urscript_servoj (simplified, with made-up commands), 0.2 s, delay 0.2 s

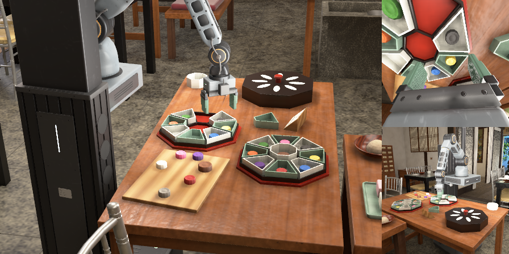R joints 77 43 114 -1 24 64, 150 -395 92, -1 1 -100, 65 -76 -1, 90. Torso joints 545. Base. Camera -1519 -919 834, 85 32 -42, 34 -94 -2
servoj([1.3423, 0.7475, 1.9846, -0.0159, 0.4161, 1.1118])
rq_move(12)
set_torso([0.545])
set_base([0.000, 0.000, 0.0000])

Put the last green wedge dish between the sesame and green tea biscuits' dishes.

servoj([1.2418, 0.9568, 1.5138, -0.0032, 0.6679, 1.3399])
set_base([0.000, 0.000, -0.0005])
